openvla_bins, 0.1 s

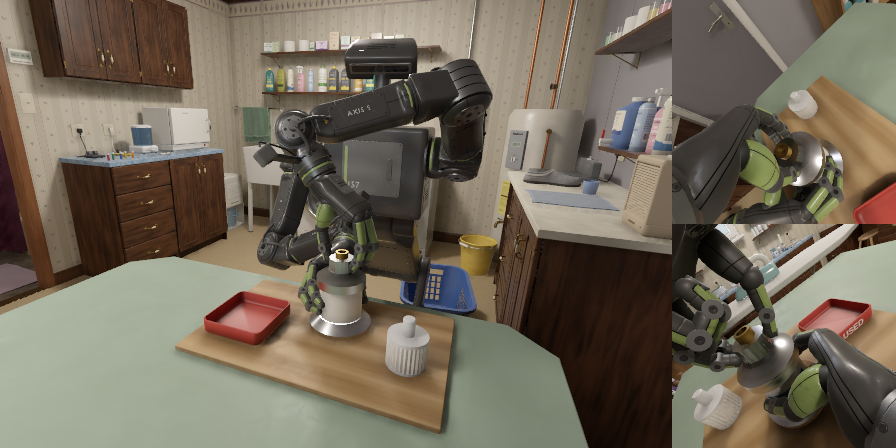R 9 131 604, 31 65 -69, -94 8 -34, 63, tips 16 9 124, 24 86 125, 7 88 125, -10 43 56, -22 42 51. L 11 58 582, -3 96 28, -87 -16 47, 34, tips 15 -21 124, 24 -70 125, 7 -69 125, -10 -43 56, -22 -42 51. Base. Camera 355, 2 -96 -29

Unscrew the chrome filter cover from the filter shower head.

128 128 128 128 128 128 127 128 128 128 128 128 128 128 128 128 128 128 128 128 128 128 128 127 128 128 94 118 51 128 128 128 128 128 128 128 128 128 128 128 128 128 128 128 128 128 128
